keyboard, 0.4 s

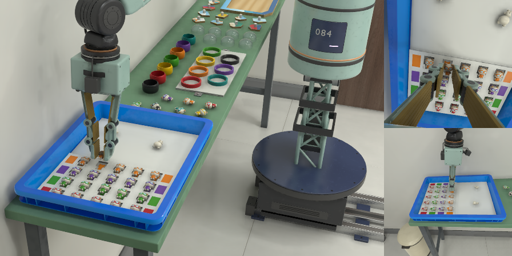R -202 784 1206, -2 99 -12, 97 0 -24, 21. Camera 847, 1 51 86, 100 -3 0

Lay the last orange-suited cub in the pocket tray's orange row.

> a3 f1 s1 e2 x2
